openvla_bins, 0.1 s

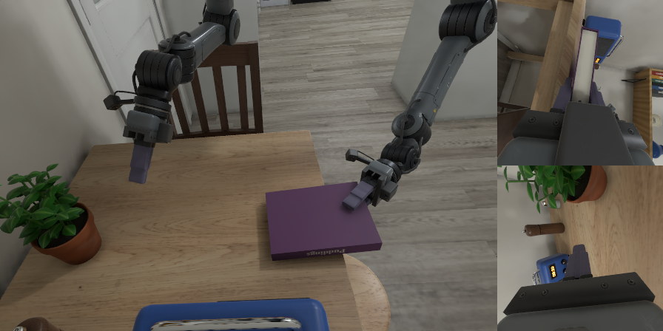R -218 22 554, -22 97 6, 2 -6 100, 0. L 224 96 620, -73 55 -40, -16 -70 -69, 32. Camera 1285, -8 -72 -69

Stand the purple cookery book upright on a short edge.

128 128 128 128 128 128 0 120 121 123 128 136 119 1
